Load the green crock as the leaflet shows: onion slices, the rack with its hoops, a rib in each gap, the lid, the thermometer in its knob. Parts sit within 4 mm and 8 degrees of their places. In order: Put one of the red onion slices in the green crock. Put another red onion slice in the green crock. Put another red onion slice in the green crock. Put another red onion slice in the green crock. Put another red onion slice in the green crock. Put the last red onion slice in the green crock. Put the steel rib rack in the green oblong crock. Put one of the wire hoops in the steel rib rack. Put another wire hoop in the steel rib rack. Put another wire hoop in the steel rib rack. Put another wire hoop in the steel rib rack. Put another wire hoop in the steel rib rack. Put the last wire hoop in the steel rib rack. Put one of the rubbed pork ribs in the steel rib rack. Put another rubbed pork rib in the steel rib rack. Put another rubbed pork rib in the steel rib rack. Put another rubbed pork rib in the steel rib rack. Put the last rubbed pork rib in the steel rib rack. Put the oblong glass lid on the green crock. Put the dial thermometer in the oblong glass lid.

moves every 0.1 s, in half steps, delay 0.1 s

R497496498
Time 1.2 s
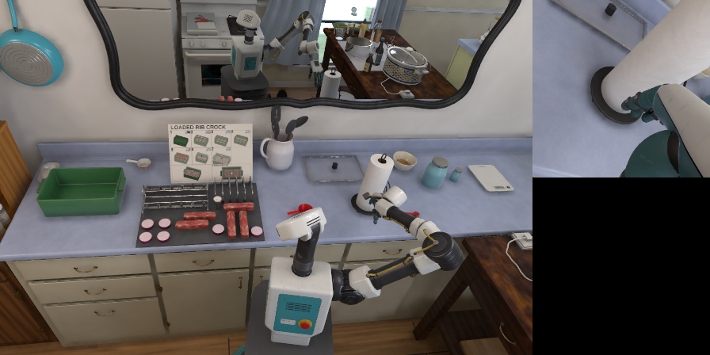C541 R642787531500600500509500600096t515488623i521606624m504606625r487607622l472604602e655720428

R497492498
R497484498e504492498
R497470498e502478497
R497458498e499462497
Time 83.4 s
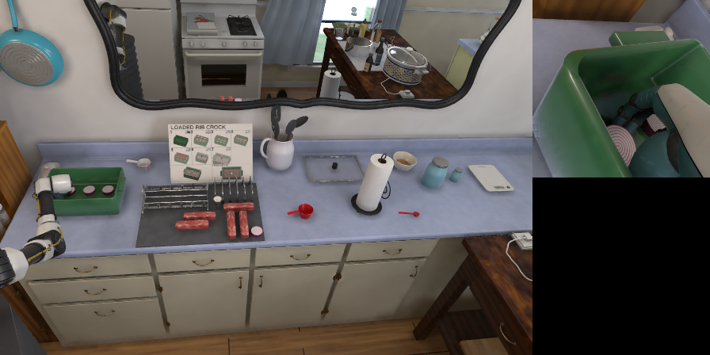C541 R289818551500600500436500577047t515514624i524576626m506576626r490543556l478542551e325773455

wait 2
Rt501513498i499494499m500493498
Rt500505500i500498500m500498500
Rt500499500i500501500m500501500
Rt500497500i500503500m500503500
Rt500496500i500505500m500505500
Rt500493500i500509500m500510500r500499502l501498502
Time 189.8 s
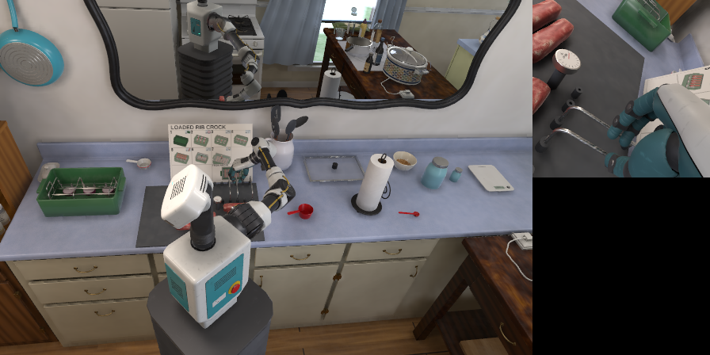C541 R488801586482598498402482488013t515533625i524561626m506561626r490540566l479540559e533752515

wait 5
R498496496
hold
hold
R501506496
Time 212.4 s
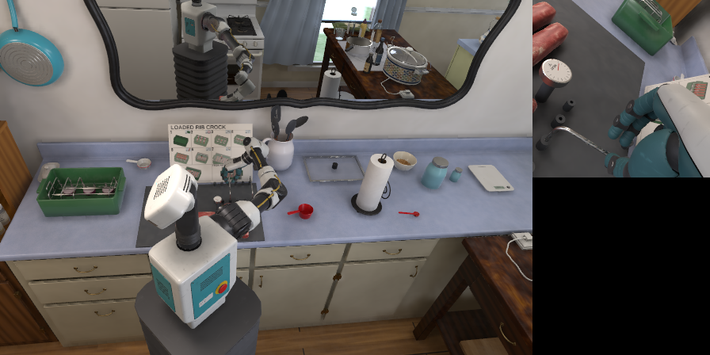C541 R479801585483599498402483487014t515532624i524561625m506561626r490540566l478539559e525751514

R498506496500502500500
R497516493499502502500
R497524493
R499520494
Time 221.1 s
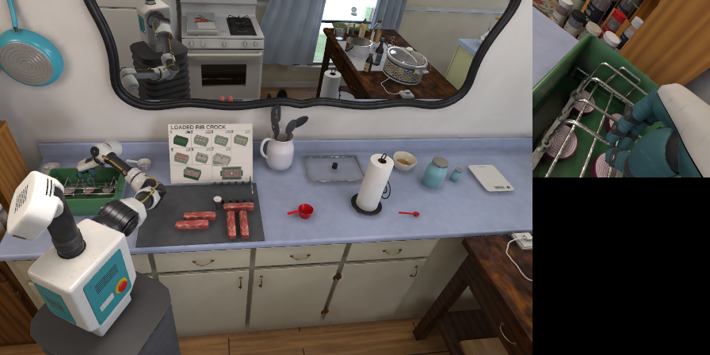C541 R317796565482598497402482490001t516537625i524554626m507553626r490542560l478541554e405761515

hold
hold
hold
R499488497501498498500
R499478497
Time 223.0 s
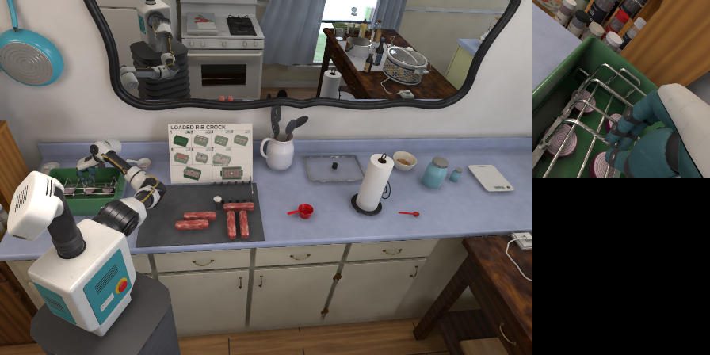C541 R318794565485599498402485488000t516538625i524553626m507553626r490542560l478541554e405759516

R492512497
R495508497
hold
Rt499507498
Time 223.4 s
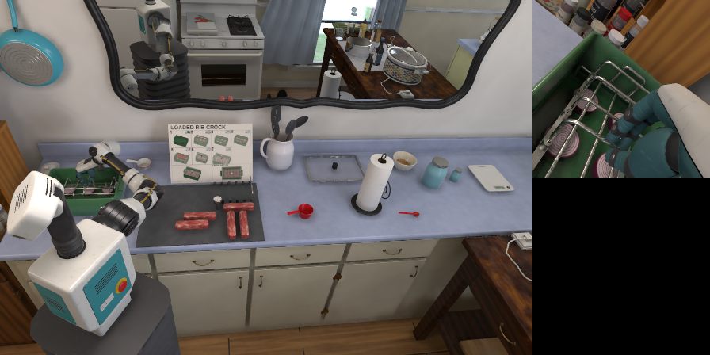C541 R316797565485599498402485487000t516538625i524553626m507553626r490542560l478541554e403761515

hold
hold
R502508497
R504518498
R504516498
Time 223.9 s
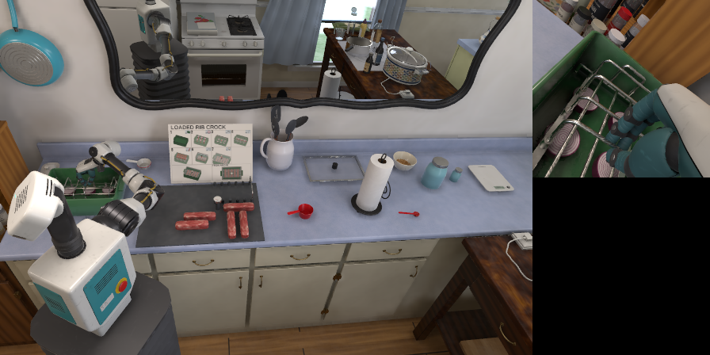C541 R317799565485599498402485488000t515538625i524553626m507553626r490542560l478541554e403762514

hold
hold
R501496496
hold
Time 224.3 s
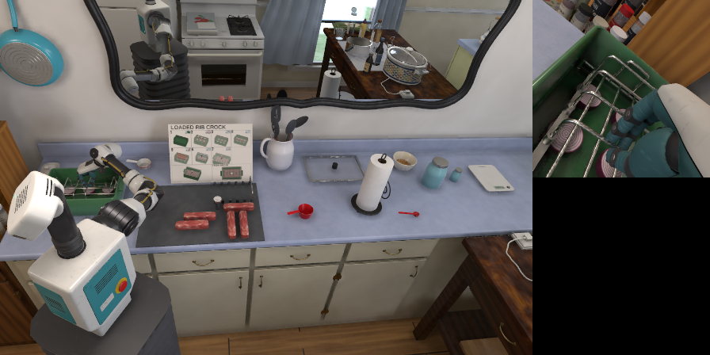C541 R317800565485599498402485487000t515538625i524553626m507553626r490542560l478541554e403762514

Rt500503499i500498499m500498499
Rt501500500i500499500m500499500
Rt500498500i500502500m500502500
Rt500496500i500505500m500505500
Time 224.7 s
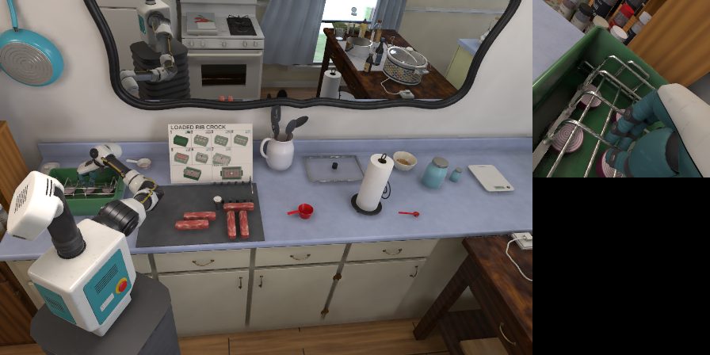C541 R317800565485599498402485487002t516537625i524554626m507553626r490542560l478541554e403762514

Rt500496500i500506500m500505500
Rt500497500m500505500
Rt500500499r500500502l500499502
Rt500501500m500501500r500500503l501498503
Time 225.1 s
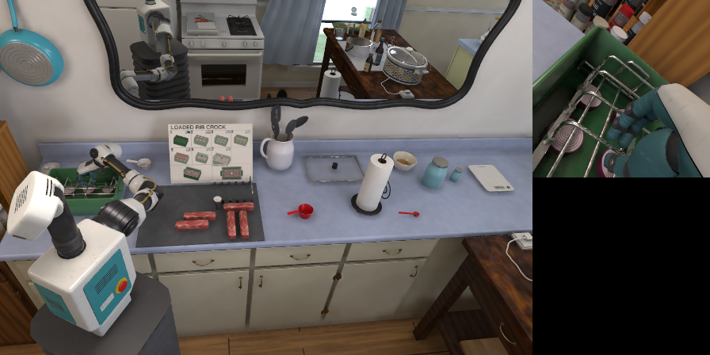C541 R317800565485599498402485487012t515533625i524559626m507559626r490542560l478541554e403762514

R499488497r500501503
R499472497r500500502l501499502
R501454498t500501500r500500502l500500502
R502440497
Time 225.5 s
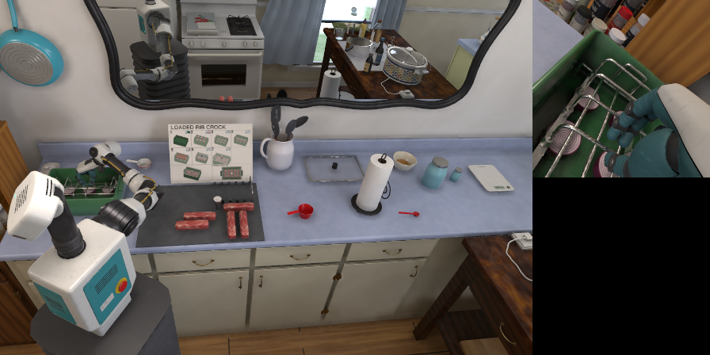C541 R317797565485599498402485487011t515534625i524560626m507560626r490542563l479539558e403762514

R517436500500494500500r500500502
R545440505500482500500r500499501l500500501
R564456513501476503500r500499501
R564476513501476503500r500499501
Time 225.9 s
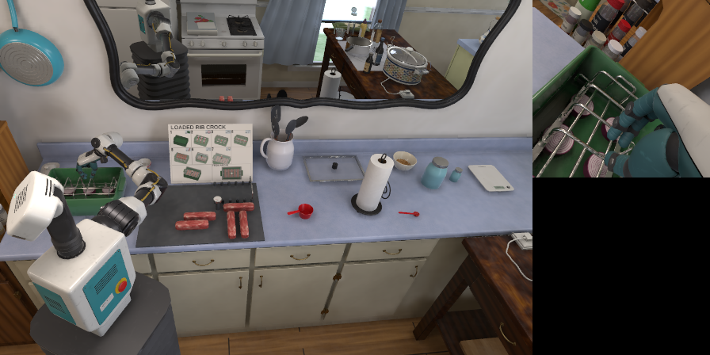C541 R324785566485599497404484478010t515534625i524560626m507560626r490541565l478539560e409752519

R546492507499482502500
R522496500
R505496496
hold
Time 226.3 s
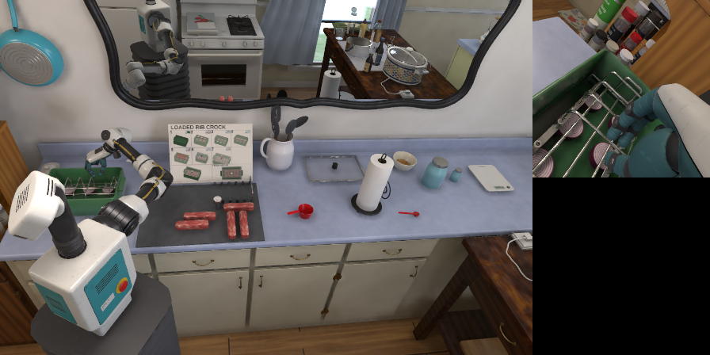C541 R330784568484599495406483471010t515534625i524560626m507560626r490540566l478539560e411749520

hold
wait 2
R501498498
R501500498
hold
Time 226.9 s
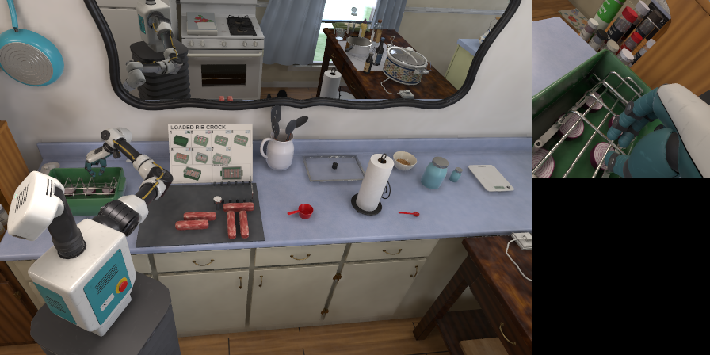C541 R330784567484599495406483471010t515534625i524560626m507560626r490540566l478539560e412749520

hold
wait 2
B498499499
B496496497
B492493495
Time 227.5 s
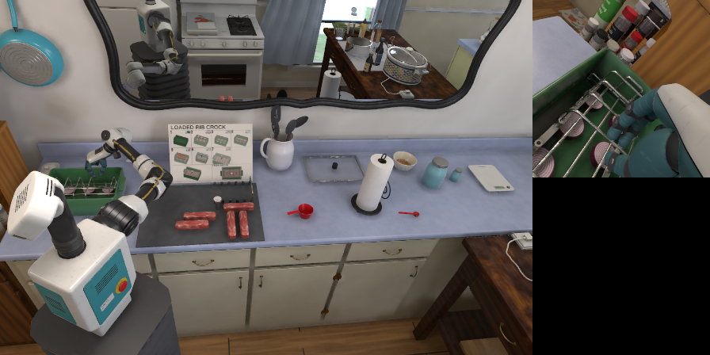C541 R330785568484599495406484471010t515534625i524560626m507560626r490540566l478539560e412749520

B488490493
B485488491
B482485488
B479483486
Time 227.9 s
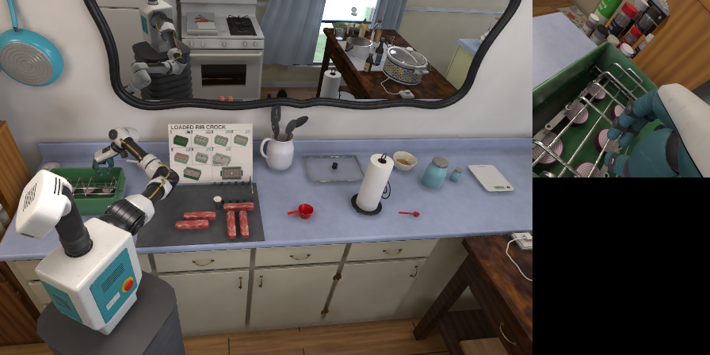C541 R339785571484599495405484473010t515534625i524560626m507560626r490540566l478539560e420749521

B476481485
B474479483
B472477482
B470475480
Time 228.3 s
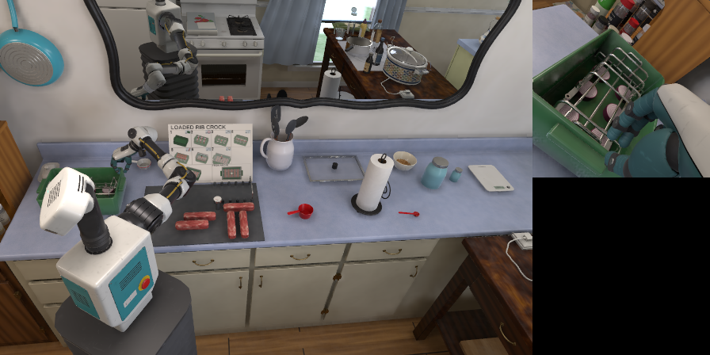C541 R358785576484599496404484477010t515534625i524560626m507560626r490540566l478539560e437749523

B468474479
B466473478
B465472478
B465471477
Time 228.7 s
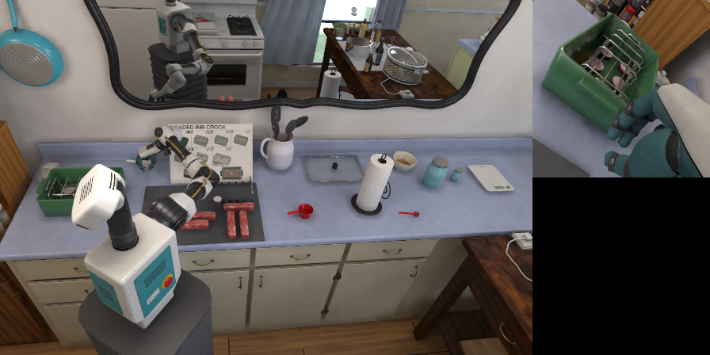C541 R386785582484599497403483483010t515534625i524560626m507560626r490540566l478539560e461749524

B464471477
B464472477
B464471478
B465471477
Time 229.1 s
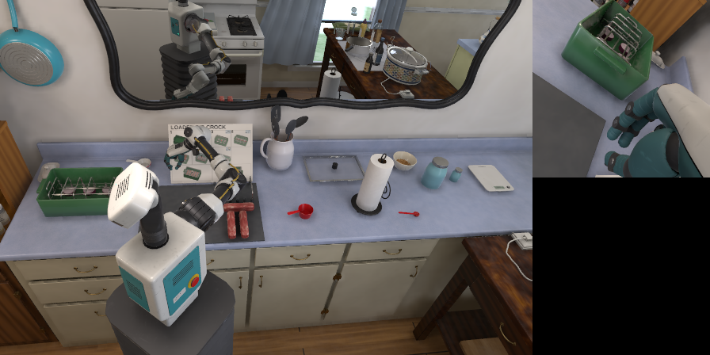C541 R417785587483599498402483489010t515534625i524560626m507560626r490540566l478539560e488749524

B466472478
B468474479
B468475480
B470476481
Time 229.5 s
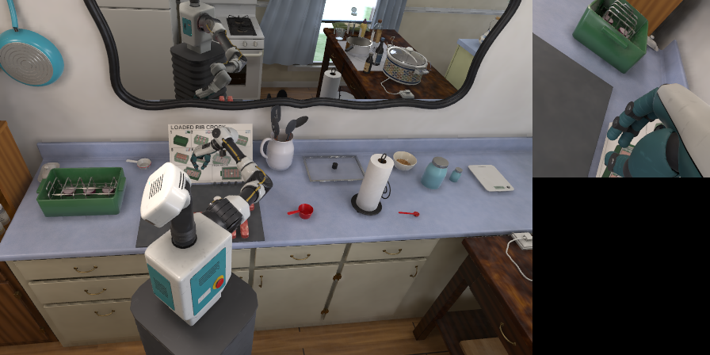C541 R446785589483599499402483496010t515534625i524560626m507560626r490540566l478539560e513749522

B473478482
B476480484
B478482486
B481484488
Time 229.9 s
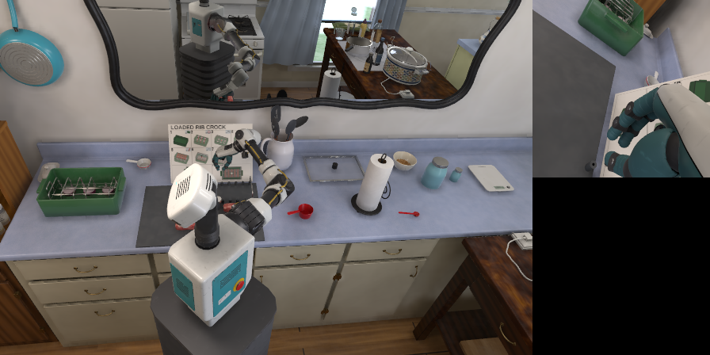C541 R473784589483599500401483501010t515534625i524560626m507560626r490540566l478539560e538749519

B484487490
B487490492
B490492494
B494495496
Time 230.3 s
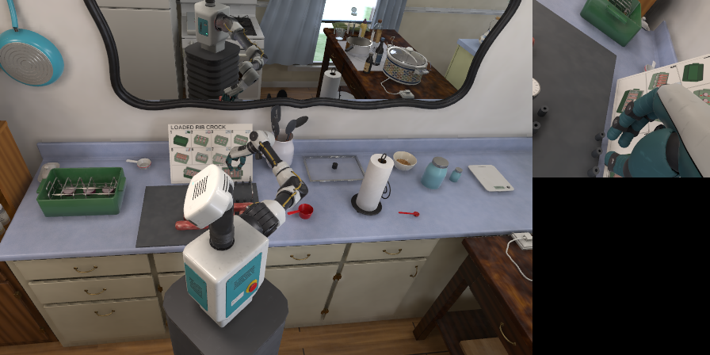C541 R485785589483599501401483504010t515534625i524560626m507560626r490540566l478539560e546749517

hold
hold
hold
R517500497500494500500t500498500i500501500m500501500
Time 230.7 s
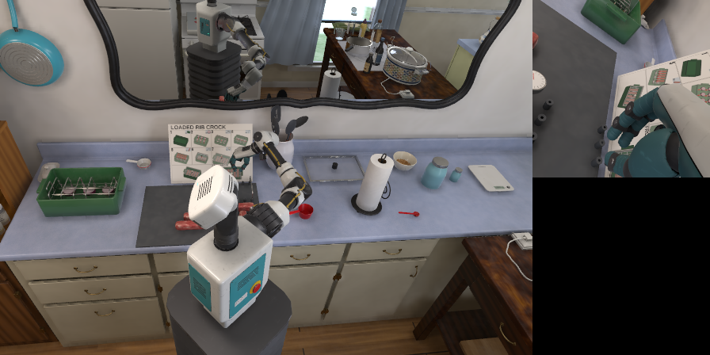C541 R489784589483599501401483505010t515534625i524560626m507560626r490540566l478539560e549749517

R541504497500488500500
R565514494500484500500
R573528492499480502500
R565548494500482500500
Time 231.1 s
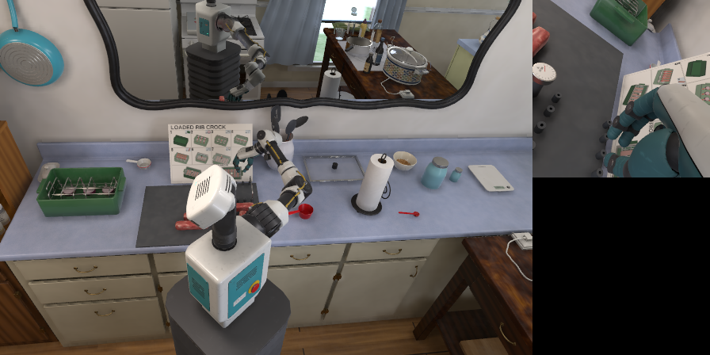C541 R495786589483599500401483498013t515533625i524561626m507560626r490540566l478539560e550747517

R546562493500486500500
R523560494500492500500
R511544495500496500500
R501524496
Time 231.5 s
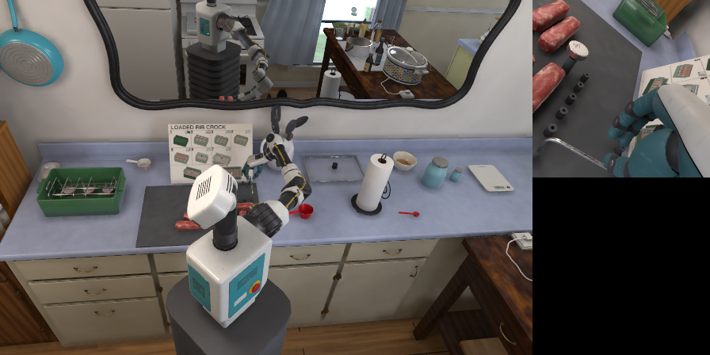C541 R505797589483598498402482488013t515532625i524561626m507561626r490540566l478539560e549749517

hold
hold
hold
hold
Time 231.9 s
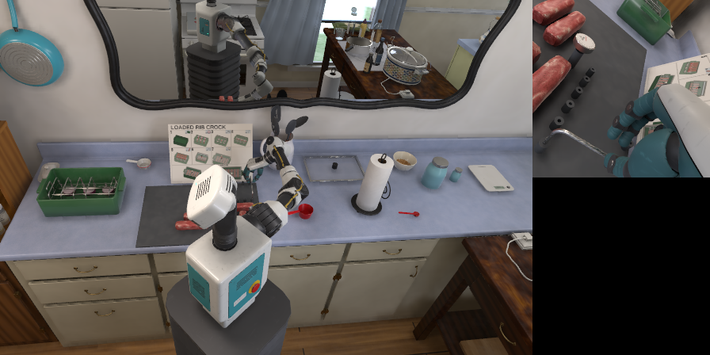C541 R505801588483598498402483488013t515532625i524561626m507561626r490540566l478539560e547751517

hold
R501494496
hold
R501494496
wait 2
R500506493
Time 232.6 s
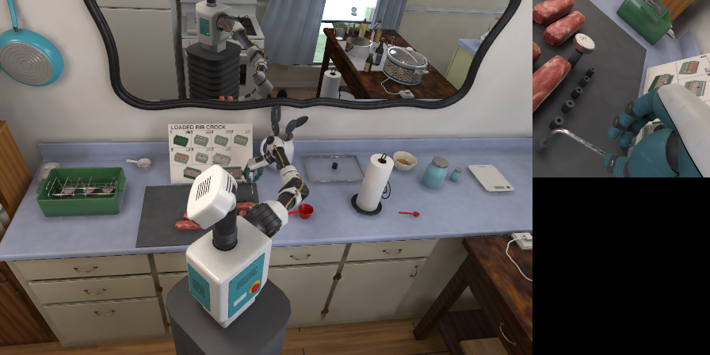C541 R505800589483598498402483488013t515532625i524561626m507561626r490540566l478539560e547750517

R500518493
R500524493
R499520494
R501510496
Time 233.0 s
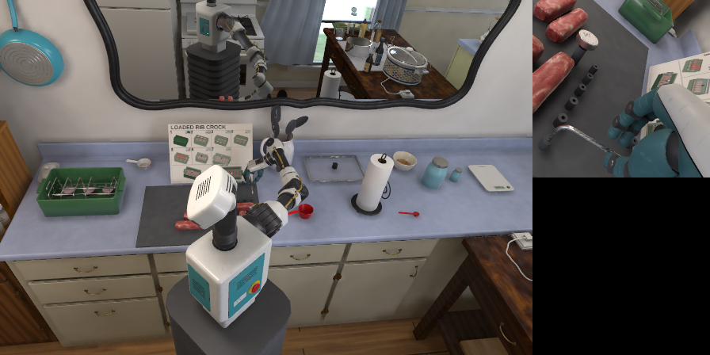C541 R506804588483598498402483488013t515532625i524561626m507561626r490540566l478539560e546752517

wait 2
R499496494
hold
Rt500507500i500493500m500494500
hold
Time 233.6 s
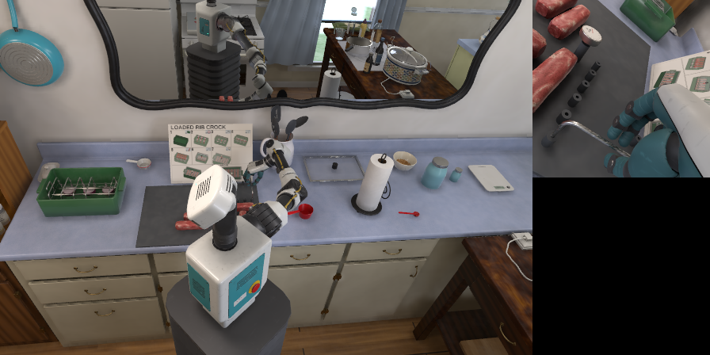C541 R506806588483598498402483488013t515532625i524561626m507561626r490540566l478539560e546752517

Rt500507499i500492499m499494499
Rt500505499i499494499m499494499
Rt500506498i499496499m500498499r500500499l501500499
Rt500507497i499496498r500500497l501501498
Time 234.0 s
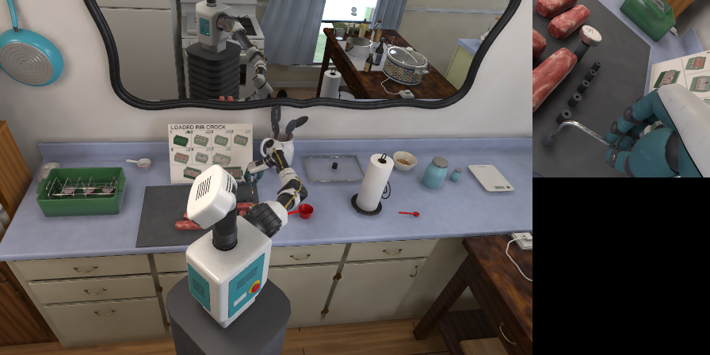C541 R506806588483598498402483488002t515537625i525554626m506554626r490540566l478539560e546752517

Ri499497498l501500497
Rt501506498m500498499r500500497
Rr500500497l500500498
Rt500504499i499497499r500500498
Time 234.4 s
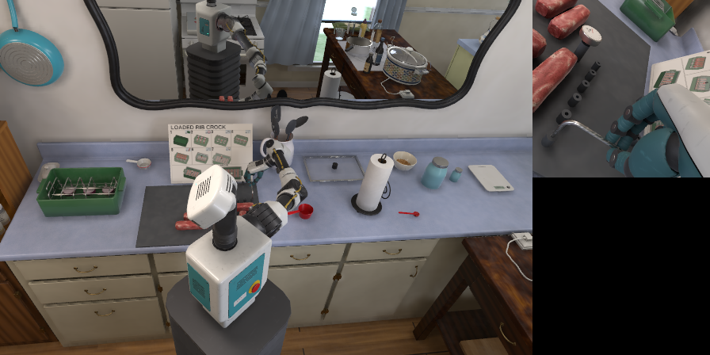C541 R506806588483598498402483488001t515538624i524554626m507555625r490540562l479539556e546752517

Rt500502500i500499500m500499500r500500501l500500501
Rt500499500i500501500m500501500
Rt500497500i500503500m500504500
Rt500495500i500505500m500506500
Rt500495500i500507500r500500502l500500501
Rt500498500i500504500l500500502
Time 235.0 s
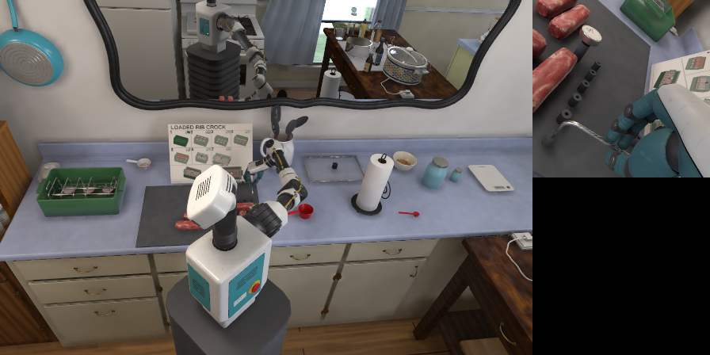C541 R506806588483598498402483488010t515533625i524558626m507559626r490540563l479539557e546752517

Rr500500502
hold
Rr500500501
hold
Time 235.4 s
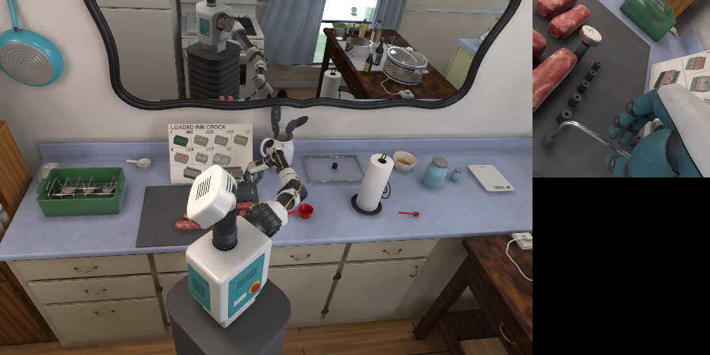C541 R506806588483598498402483488013t515532625i524561626m507561626r490540565l478539559e546752517

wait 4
Rt500506500i500494500m499494500
hold
Rt500506500i499493500m500494500
Rt500505499i499494499m500494499
Rt500503499i499497499m500498499
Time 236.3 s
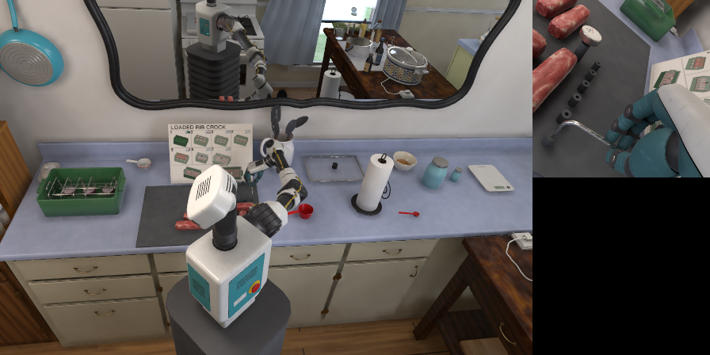C541 R506806588483598498402483488003t515537625i524555626m506555626r490540566l478539559e546752517

Rt501507497m500498498r500500498l501501498
Rr500500497
Rt501507498i500496499m500496499r500500497l501500497
Rr500500497l500500498
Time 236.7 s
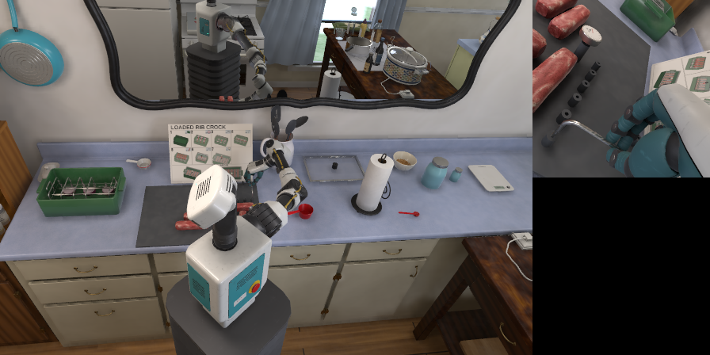C541 R506806588483598498402483488001t515538624i524555626m507555625r490540564l479540558e546752517

R499492494
R499480494r500501498l500501498
R501468496
R501458496
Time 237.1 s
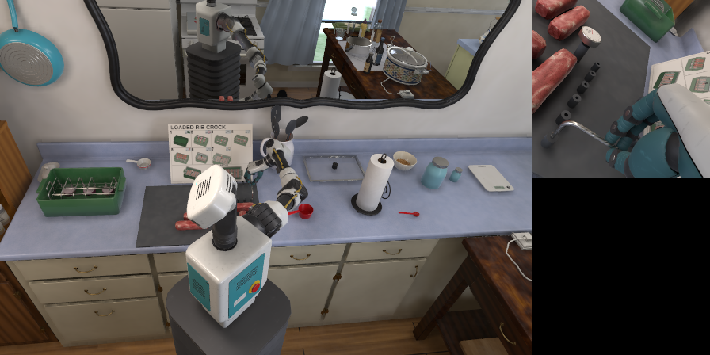C541 R506805588483598498402483488001t515538625i524554626m507554626r490540561l479540555e546752517

R501452496
R499436494
R498420496
R491406496500504500500
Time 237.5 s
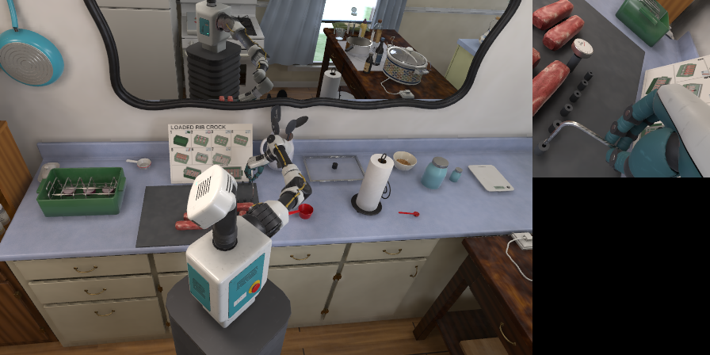C541 R506796588483599498402483488001t515538625i524554626m507554626r490541560l479541554e550748517

R478402497500508500500
R452416499500516500500
R428440499500522500500
R426466498502522501500
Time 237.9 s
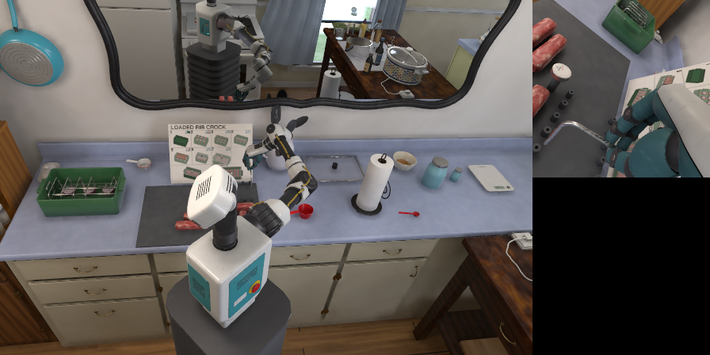C541 R502778588483599499402483493001t515538625i524554626m507554626r490541560l479541554e554741517

R440482500502520501500
R467494499
hold
hold
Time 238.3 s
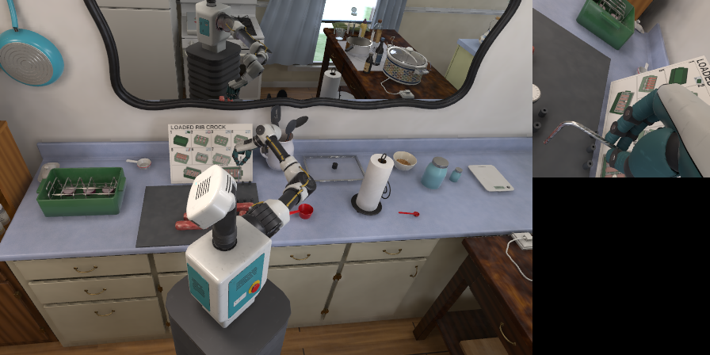C541 R490774589483599501402483506001t515538625i524554626m507554626r490541560l479541554e553743517

hold
hold
hold
R498498496
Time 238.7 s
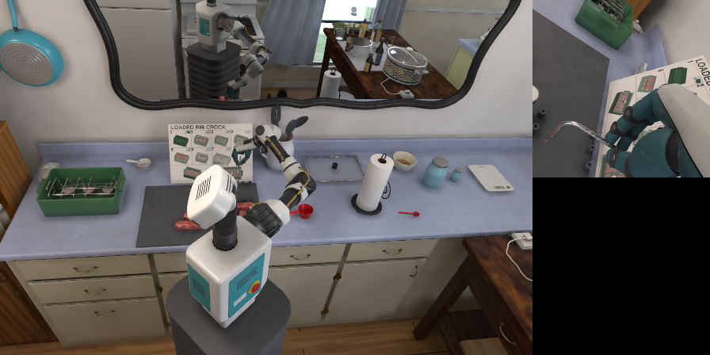C541 R490774589483599501402483506001t515538625i524554626m507554626r490541560l479541554e553743517

hold
hold
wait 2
B503503502
B510508507
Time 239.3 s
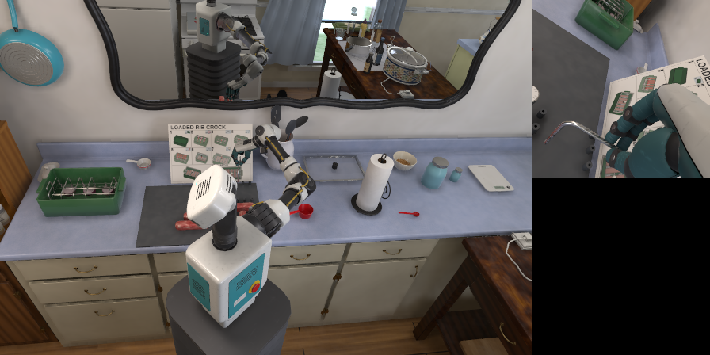C541 R490775589483599501402483506001t515538625i524554626m507554626r490541560l479541554e553743517

B518514513
B525521519
B531527523
B537532527
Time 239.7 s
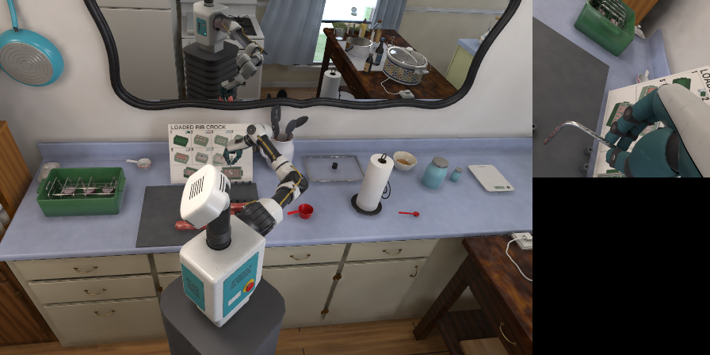C541 R476774589482598501402482502001t515538625i524554626m507554626r490541560l479541554e541743520

B540535530
B544539534
B547541536
B548541536
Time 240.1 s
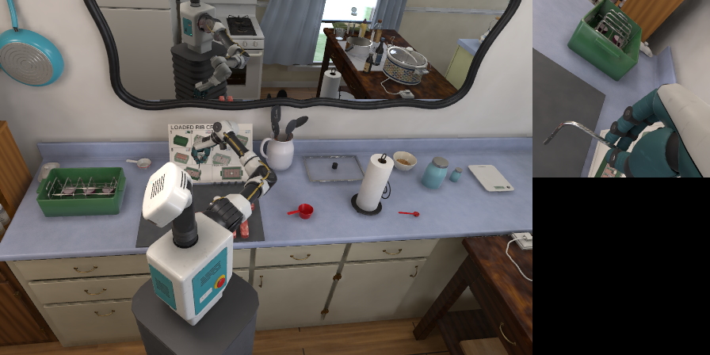C541 R438774588483598499402483493001t515538625i524554626m507554626r490541560l479541554e509743524

B548542536
B547541536
B545540535
B542536532
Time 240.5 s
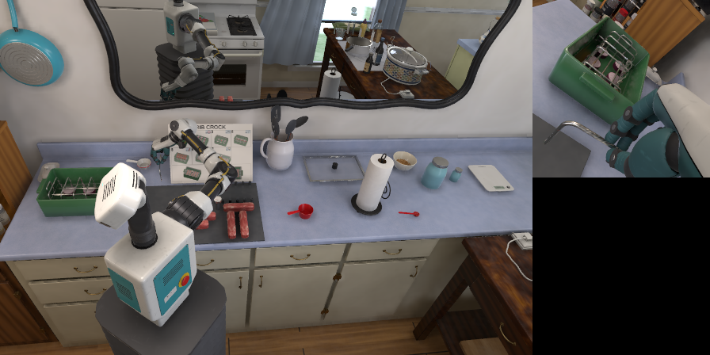C541 R392775583483599497403483483001t515538625i524554626m507554626r490541560l479541554e470743527

B537532528
B532528524
B526523520
B520516515
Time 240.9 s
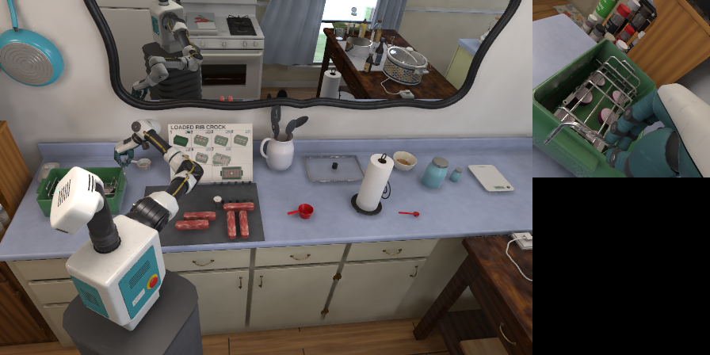C541 R354775573484599496405483474001t515538625i524554626m507554626r490541560l479541554e435743525

B512510509
B505504504
Rt502507498i499498499m499496497r500501499
hold
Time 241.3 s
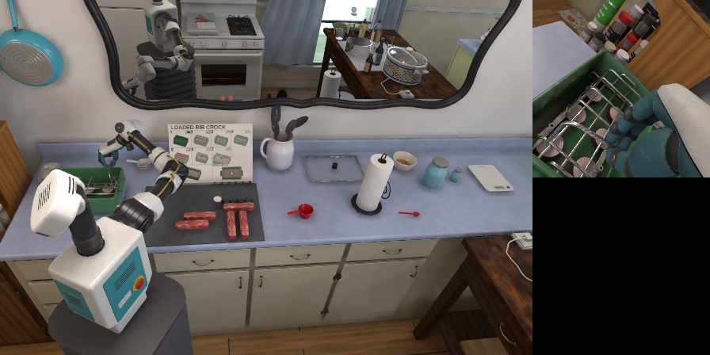C541 R344775571484599495406483472001t515538625i524554626m507554626r490541560l479541554e429742525

hold
Ri499497499m500498499
hold
hold
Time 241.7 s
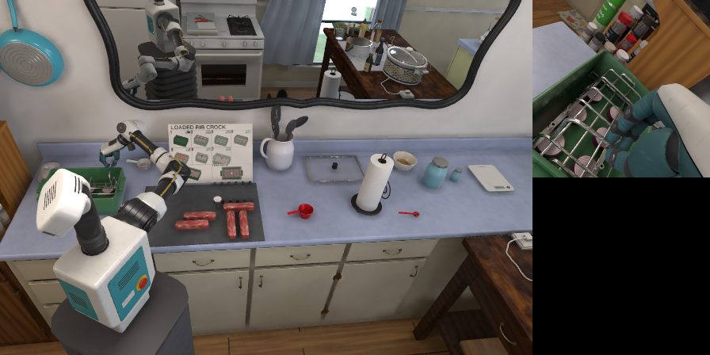C541 R345775571483598495406483472001t516538625i524554626m506553625r490542560l479540554e428743524

hold
hold
hold
hold
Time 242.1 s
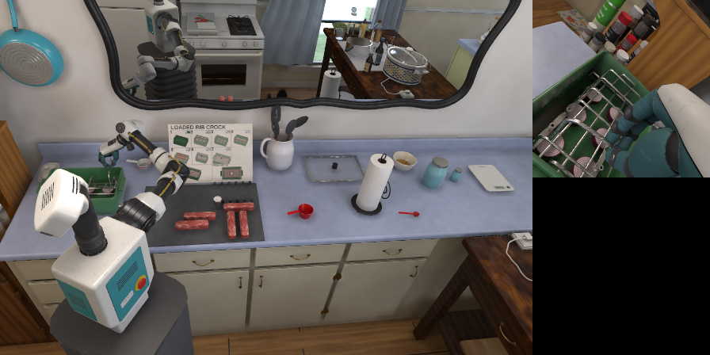C541 R345775571483599495406483472001t516538625i524555626m506554625r490542560l479540554e428743524

R481496489500508500500
R459498482500516500500
R435508474500524500500t500507498
R424520472500526500500
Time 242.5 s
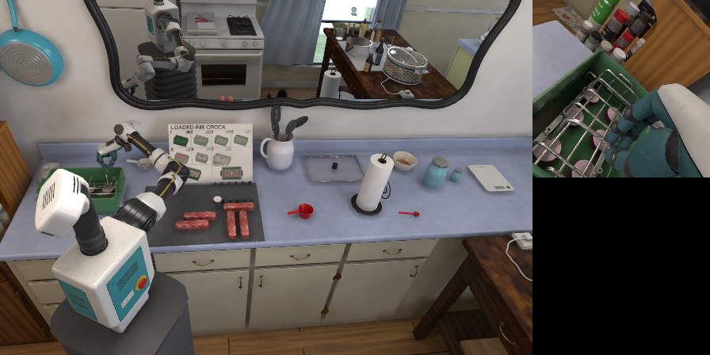C541 R341775570483599496404483477001t516538625i524555626m506554625r490542560l479540554e427745524

R441546476500520500500
R467568487500512500500
R492570494
R499552497
